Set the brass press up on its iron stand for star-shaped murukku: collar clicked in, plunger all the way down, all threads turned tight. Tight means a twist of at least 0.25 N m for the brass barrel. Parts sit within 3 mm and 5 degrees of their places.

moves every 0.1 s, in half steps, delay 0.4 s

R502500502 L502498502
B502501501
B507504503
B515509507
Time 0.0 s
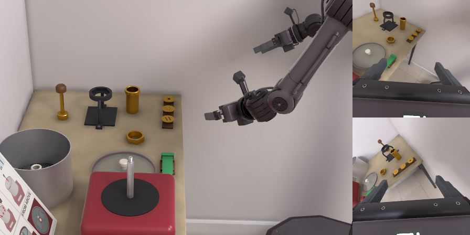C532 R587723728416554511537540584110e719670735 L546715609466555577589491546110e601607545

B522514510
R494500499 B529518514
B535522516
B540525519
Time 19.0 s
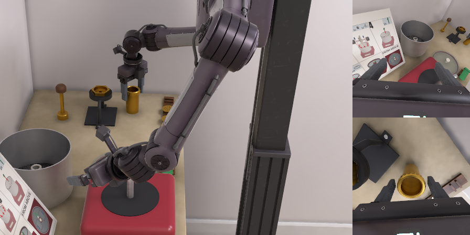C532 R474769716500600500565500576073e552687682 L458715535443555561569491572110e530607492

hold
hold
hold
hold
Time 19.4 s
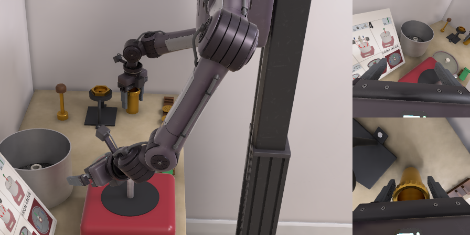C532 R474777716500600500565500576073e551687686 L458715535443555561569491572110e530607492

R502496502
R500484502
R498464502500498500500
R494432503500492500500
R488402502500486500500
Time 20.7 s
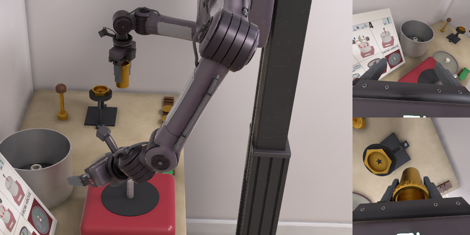C532 R462747714500600502542498591056e543688680 L458715535443555561569491572110e530607492

R499510494
R500502500
R500498502500500500500
hold
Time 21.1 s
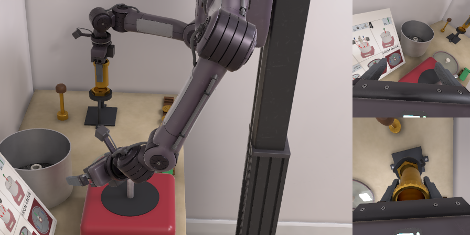C532 R447744704501600501512499599056e530687682 L457716535443555561569491572110e530607492

R502498502
R504506501
R505512503
R505514503
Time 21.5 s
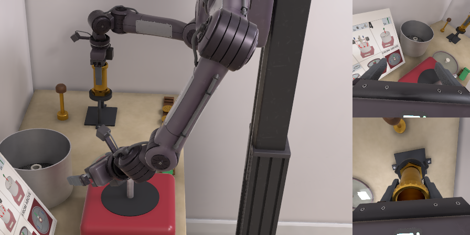C532 R446745703500600500508500600056e530687682 L458715535443555561569491572110e530607492

R502512502
hold
hold
hold
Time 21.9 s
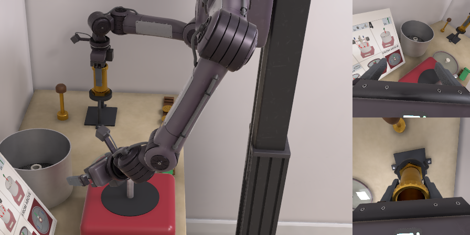C532 R446747703500600500508500600056e530687684 L458715535443555561569491572110e530607492

R502502502500524500500
R502502502500552500500
R502502502500582500500
R502502502500604500500
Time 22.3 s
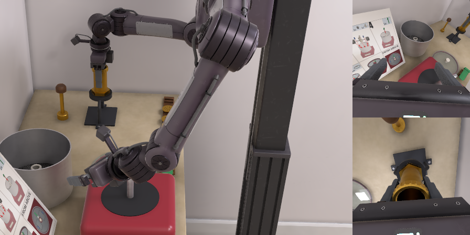C532 R446748703500600500508500600056e530687685 L458715535443555561569491572110e530607492

R502502502500612500500
R502502502500614500500
R502502502500614500500
R502502502500614500500
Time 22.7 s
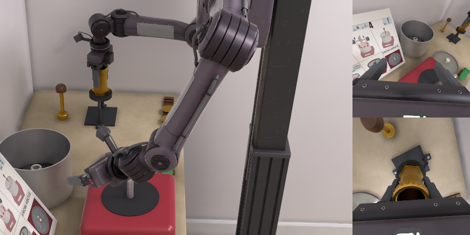C532 R446748703500600500544500590056e532687683 L458715535443555561569491572110e530607492

R502502502498614500500
R502502502498614500500
R502502502498614500500
R502502502500614500500
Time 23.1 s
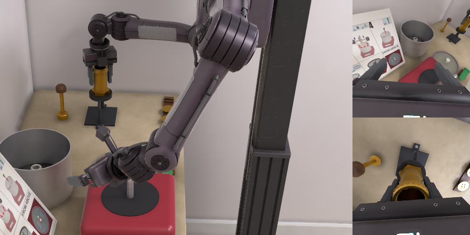C532 R446748703500600501597500525055e534687682 L458715535443555561569491572110e530607492

R503502504500614500500
R503502504500612500500e476498492
R503502504500612502500
R503502504500614502500
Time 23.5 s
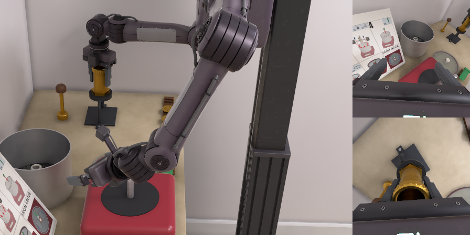C532 R446749703500600500581500441055e533687681 L458716535443555561569491572110e530607492

R503502504500614500500
R505504503500614500500
R505504503500612502500
R505504503500612500500
